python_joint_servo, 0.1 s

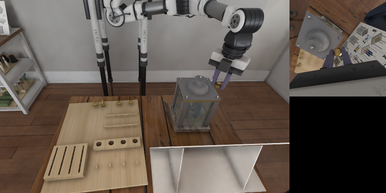R joints -73 104 92 68 76 94 -131, 729 389 287, 0 -1 -100, 70 72 0, 25. Torso joints 673. Base. Camera 1183 65 646, -74 8 -67, 8 100 3
arm.servo_j([-1.276, 1.816, 1.604, 1.183, 1.326, 1.634, -2.278])
arm.gripper.move(0.025)
torso.move(0.673)
base.move(0.000, 0.000, 0.000)

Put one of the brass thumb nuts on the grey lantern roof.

arm.servo_j([-1.287, 1.804, 1.623, 1.147, 1.334, 1.617, -2.347])
arm.gripper.move(0.000)
